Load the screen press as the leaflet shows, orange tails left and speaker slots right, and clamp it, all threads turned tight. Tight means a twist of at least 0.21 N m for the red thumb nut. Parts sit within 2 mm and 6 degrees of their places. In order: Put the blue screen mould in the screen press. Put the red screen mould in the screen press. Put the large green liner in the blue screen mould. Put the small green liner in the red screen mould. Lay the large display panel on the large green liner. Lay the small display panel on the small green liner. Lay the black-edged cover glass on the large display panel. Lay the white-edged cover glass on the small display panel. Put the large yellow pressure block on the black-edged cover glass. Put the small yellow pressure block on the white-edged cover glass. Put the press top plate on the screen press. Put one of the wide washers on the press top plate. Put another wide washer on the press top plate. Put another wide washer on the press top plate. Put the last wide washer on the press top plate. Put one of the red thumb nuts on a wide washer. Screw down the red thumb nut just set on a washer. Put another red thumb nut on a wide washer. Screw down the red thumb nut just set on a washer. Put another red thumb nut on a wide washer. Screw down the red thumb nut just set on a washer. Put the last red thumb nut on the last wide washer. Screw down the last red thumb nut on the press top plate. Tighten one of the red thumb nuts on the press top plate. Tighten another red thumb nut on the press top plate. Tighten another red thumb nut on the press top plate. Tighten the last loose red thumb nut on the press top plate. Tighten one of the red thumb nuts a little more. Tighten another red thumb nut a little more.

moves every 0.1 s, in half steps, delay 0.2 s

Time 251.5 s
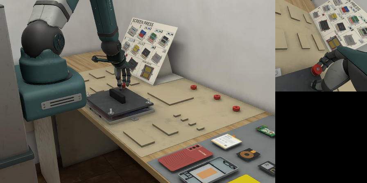C522 R477631599500600501540499592036t515522625i524575626m507572626e455498539

R450498520500488500500
R490498488500500500500
R516500474500506500500
R513500483
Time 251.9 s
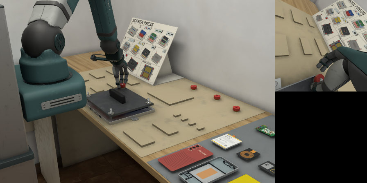C522 R472631606501600501535499594036t514520625i524571625m506571625e452499542

hold
hold
hold
R503480499t500499500i500501500m500501500
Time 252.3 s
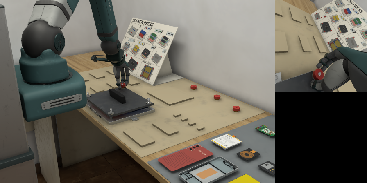C522 R474631602501600501537499593034t515522625i524571625m506571625e454498541

R510460502500502500500
R540460506503508499500
R573472510503514499500
R593486515503516499500
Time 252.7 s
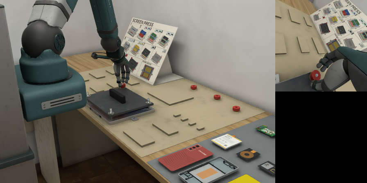C522 R475627603501600501538499593035t515522625i524572625m506572625e453496538

R599496515503516499500
R601500514503516497500
R604500513503516497500
R604500513503516497500
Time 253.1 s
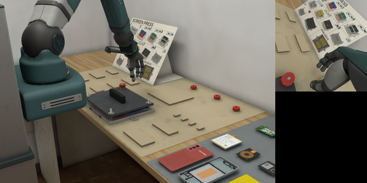C522 R493623606502600503548497588036t515521625i524572625m506572625e460497536

R604500513503514497500
R604500513503514497500
R604500513503512497500
R602500512504512495500
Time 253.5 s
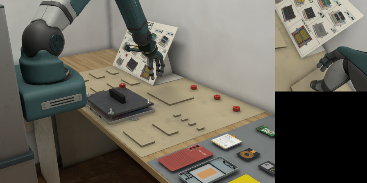C522 R516623609503600504558494582036t515521625i524572625m506572625e469503537

R602500512504512495500
R600500513503512497500
R595506514503510497500
R572524507503508497500
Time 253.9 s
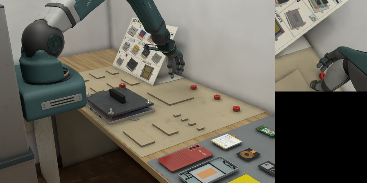C522 R538624612506600506565492576036t515521625i524572625m506572625e478512537

R544540503
R521538501
R506528500
R501514498
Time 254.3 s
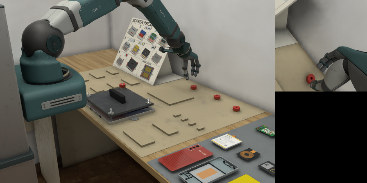C522 R553628614507599507569490572036t515521625i524572625m506572625e485524538

R500506500
hold
R500500500
R500500500
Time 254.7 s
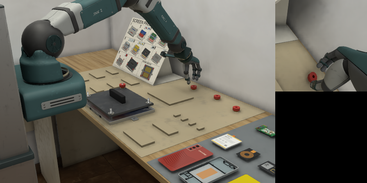C522 R554632615508599507569489572036t515521625i524572625m506572625e486527538

R506510502503502499500
R511522506
R511530506
R508532503
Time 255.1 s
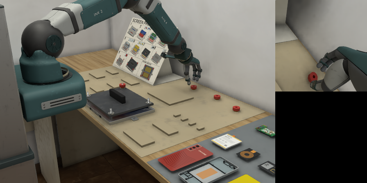C522 R555634615508599508569488571036t515521625i524572625m506572625e486528539

R504526501
R502520501
hold
hold
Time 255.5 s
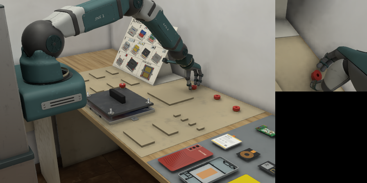C522 R556640616508599508569488571036t515521625i524572625m506572625e487535540

Rt500506500i500496500m500495500
hold
R500502500t500506500i500496500m500495500
Rt500505500i500496500m500494500
Rt500505500i500496500m500495500
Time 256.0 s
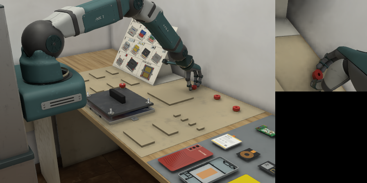C522 R556641616508599508569488571029t515525625i524569625m506568626e487536540

Rt500501499i500495500m500499499
Ri500495500m500500499
Rt500503499i500501500m500498499
Rt500508499i500500499m500496499
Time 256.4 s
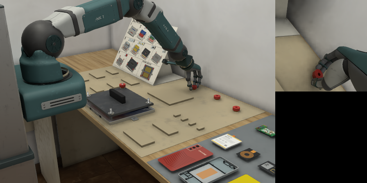C522 R556641616508599508569488571023t515527625i524565625m507565626e487536540

Rt501512498i499498499m500494499
Rt501513497i499495499m500493498
hold
hold
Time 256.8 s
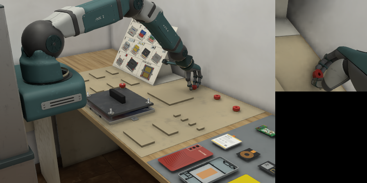C522 R556641616508599508569488571022t515529624i524565625m507565626e487536540

hold
R500478500
R500450500
R501420498
R495406496
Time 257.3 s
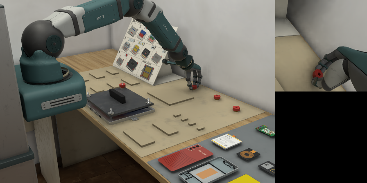C522 R556639616508599508569488571021t515529624i524564625m507565626e487534539

R464422489500498500500
R429450480500494500500
R407478474500492500500
R398494471499490502500
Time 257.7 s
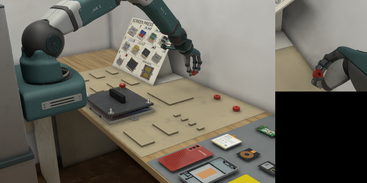C522 R553622615509599509569487571021t515529624i524564625m507565626e483519536

R394502469497490501500
R394502469497488501500
R392502470499488502500
R392502470499488502500
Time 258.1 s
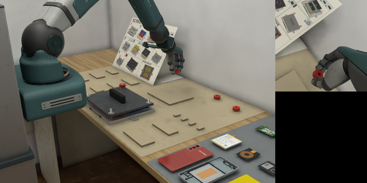C522 R532619608508599510564487576021t515529624i524564625m507565626e474505534

R392502470499486502500
R392502470499486502500
R392502470499486502500
R392502470499484502500
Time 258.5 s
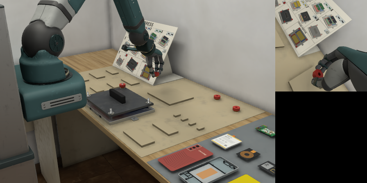C522 R509619602507599510556487582021t515529624i524564625m507565626e465496532

R392502470500482500500
R392502470500482500500
R392502470499480502500
R391502472497480501500
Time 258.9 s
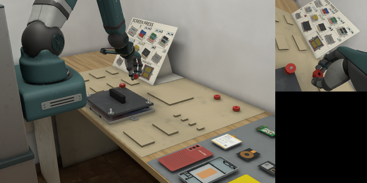C522 R486619595506599511546487588021t515529624i524564625m507565626e456490531

R391500472499478502500
R392502470499478502500
R403502475499480502500
R420502481499482502500
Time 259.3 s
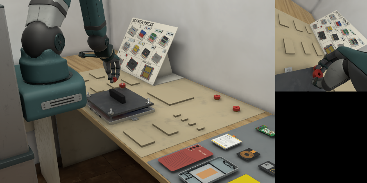C522 R464619588505599512533487594021t515529624i524564625m507565626e447486530

R441500487499486502500
R459500491500490500500
R478500496
hold
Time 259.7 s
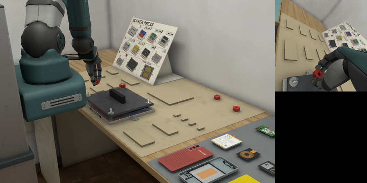C522 R447619584503599512520488597021t515529624i524564625m507565626e439484530

R497500501499500502500
hold
B499500500
B493500500
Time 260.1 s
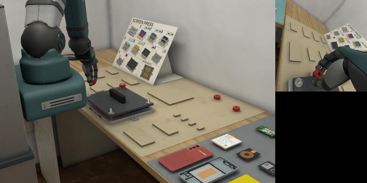C522 R444619583502599512518488598021t515529624i524564625m507565626e438484530

B485500500
B482500500
B488500500
Rt500510497m499493497
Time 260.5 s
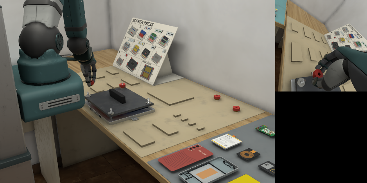C522 R442619582502599512518488598021t515529624i524564625m507565626e435484528

hold
hold
hold
hold
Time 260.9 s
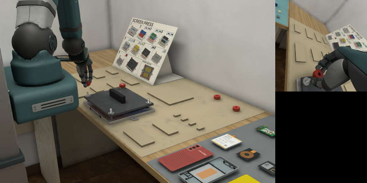C522 R439619580502599512518488598021t515529624i524564625m506565625e433484526

hold
hold
hold
R500514500
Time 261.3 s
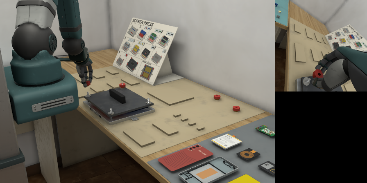C522 R439619580502599512518488598021t515529624i524564625m506565625e433484526

R499528502497500501500
R499530504
R499526502498498499500
R498520499
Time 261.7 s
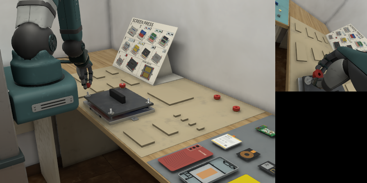C522 R439622580502599511518489598021t515529624i524564625m506565625e433487529

R500516500
R500518500
R500518500
R501512498
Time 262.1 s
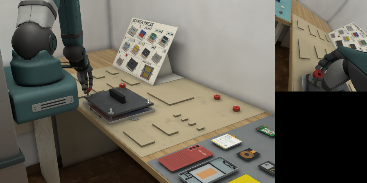C522 R439627580502599510517490598021t515529624i524564625m506565625e434490534

hold
hold
hold
hold
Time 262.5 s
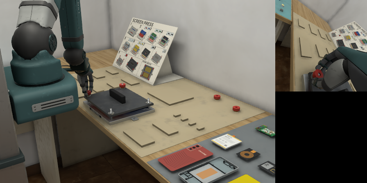C522 R439630580502599510517489598022t515528625i524564625m506565626e434493536

Rt500508498i500497499m500496499
Rt500503500i500499500m500498500
Rt500499500i500501500m500501500
Rt500497500i500503500m500503500
Rt500495500i500505500m500505500
R500500500t500495500i500507500m500506500
Ri500505500m500503500
Ri500502500
R500500500497500501500
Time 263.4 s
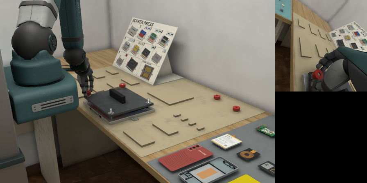C522 R439630580502599510517490598033t515523625i524570625m506571626e434493536

R501502503490500503500
R499504502484500503500
R479504494489494502500
R467502486496492500500
